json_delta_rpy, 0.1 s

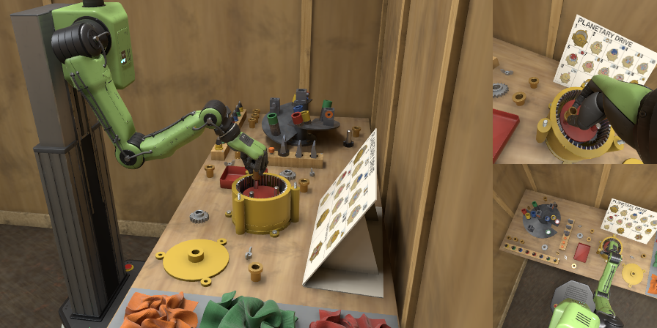R 550 -117 141, 3 21 -98, 98 -18 0, 6, tips 15 33 124, 15 62 125, 6 45 62, -10 43 56. Base. Camera 763 -1375 782, -17 88 -44, 98 18 -2

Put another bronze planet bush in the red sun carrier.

{"arm": {"grip": 0.00}}
